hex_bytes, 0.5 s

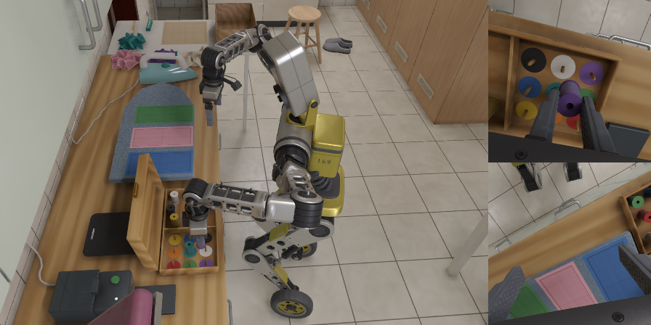R -81 868 1128, 0 100 0, -18 0 -98, 110. L -107 1025 712, 0 100 1, 8 1 -100, 25. Base. Camera 1128, 2 70 71, 100 -3 0

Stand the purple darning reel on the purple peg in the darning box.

80080080080080080000089A98F8D2800800800CDC800800800
